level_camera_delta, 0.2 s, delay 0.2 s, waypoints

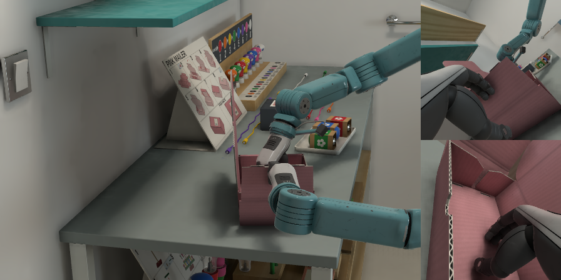R 127 636 1559, -1 100 1, -68 0 -74, 36, tips 16 21 124, 21 70 125, 4 73 125. L 124 551 1328, -8 70 71, 7 72 -69, 61, tips 15 -9 124, 21 -85 126, 4 -85 125. Base. Camera 653, -1 30 95, 100 3 0

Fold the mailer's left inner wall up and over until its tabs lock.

R503512501500500500496t501504500i500504501m501501500 L490500560506506501501t500501500i500500500m500499499 B500500500
